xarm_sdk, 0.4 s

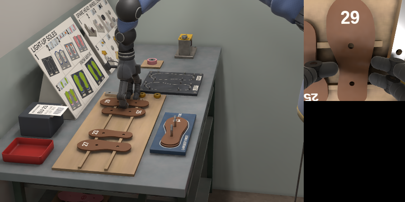R 706 -423 18, 0 0 -100, -42 -91 0, 52, tips 0 -38 161, 15 36 163, -15 36 163. Camera 870 1295 789, -13 -90 -41, -99 16 -3
arm.set_servo_cartesian([706.3, -422.8, 17.6, 179.9, 0.0, -24.7])
arm.set_gripper_position(289)
arm.move_thumb(0.0, -37.9, 161.1)
arm.move_index(15.2, 36.2, 163.0)
arm.move_middle(-15.2, 36.3, 163.0)

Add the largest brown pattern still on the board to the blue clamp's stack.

arm.set_servo_cartesian([706.6, -423.0, 16.3, 179.9, -0.1, -24.7])
arm.set_gripper_position(250)
arm.move_thumb(0.0, -31.9, 158.1)
arm.move_index(15.2, 32.2, 160.0)
arm.move_middle(-15.2, 32.3, 160.0)
